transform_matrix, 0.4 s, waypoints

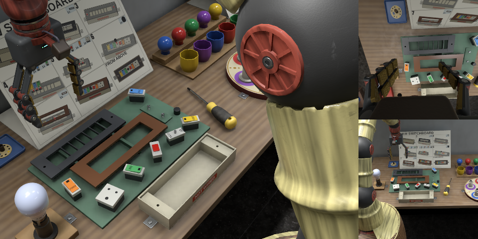R 665 -41 975, -1 -1 -100, 8 -100 1, 104. Camera 27 243 1533, 51 -52 -68, -72 -69 -1
matrix: 0.997 0.079 -0.014 0.665 0.079 -0.997 -0.011 -0.041 -0.014 0.010 -1.000 0.975; gripper: 0.104

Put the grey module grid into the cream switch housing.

matrix: 0.997 0.082 -0.008 0.689 0.082 -0.997 -0.006 -0.018 -0.008 0.005 -1.000 0.870
